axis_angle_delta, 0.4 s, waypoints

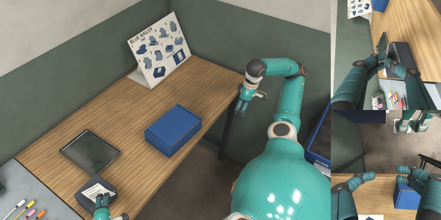R 288 -292 173, 1 0 -100, -2 100 0, 41, tips 0 -30 130, 12 28 131, -12 28 131. L 531 352 125, 63 -65 -43, -34 27 -90, 0, tips 0 5 144, 12 -6 146, -12 -6 146. Base. Camera 94 609 1053, 39 -58 -72, -83 -56 0

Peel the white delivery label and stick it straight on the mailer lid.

right position: 0.0 0.0 0.0; rotation: -0.22 0.98 0.00 0.4; gripper: 4.0; thumb: 0.0 0.0 -0.1; index: 0.0 0.0 0.0; middle: 0.0 0.0 0.0
left position: -0.1 0.1 0.8; rotation: -0.29 0.95 0.10 0.4; gripper: 0.0; thumb: 0.0 -2.6 -1.7; index: 0.0 2.4 -1.3; middle: 0.0 2.0 -1.2
base: 0.1 0.0 0.0
